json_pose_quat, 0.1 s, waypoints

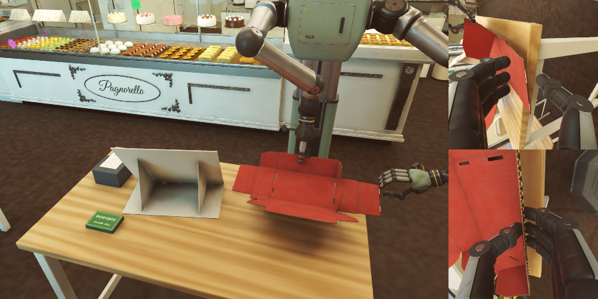R 423 -21 886, 30 -1 -95, -95 0 -30, 0, tips 0 -8 144, 23 7 146, 0 7 146, -23 7 146. L 476 297 844, -1 -89 -46, 1 46 -89, 35, tips 0 27 145, 23 -26 147, 0 -26 147, -23 -26 147. Base. Camera 1522 0 1642, -80 -25 -55, -28 96 -3
{"right": {"position": [0.423, -0.021, 0.886], "rotation": [0.105, -0.697, 0.701, -0.110], "gripper": 0.000, "thumb": [0.000, -0.008, 0.144], "index": [0.023, 0.007, 0.146], "middle": [0.000, 0.007, 0.146], "ring": [-0.023, 0.007, 0.146]}, "left": {"position": [0.476, 0.297, 0.844], "rotation": [0.000, -0.008, -0.855, 0.518], "gripper": 0.035, "thumb": [0.000, 0.027, 0.145], "index": [0.023, -0.026, 0.147], "middle": [0.000, -0.026, 0.147], "ring": [-0.023, -0.026, 0.147]}, "base": [0.000, 0.000, 0.000]}

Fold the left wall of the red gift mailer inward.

{"right": {"position": [0.431, -0.021, 0.904], "rotation": [0.078, -0.701, 0.705, -0.081], "thumb": [0.000, 0.018, 0.128], "index": [0.023, -0.007, 0.139], "middle": [0.000, -0.008, 0.140], "ring": [-0.023, -0.007, 0.139]}, "left": {"position": [0.476, 0.295, 0.844]}}
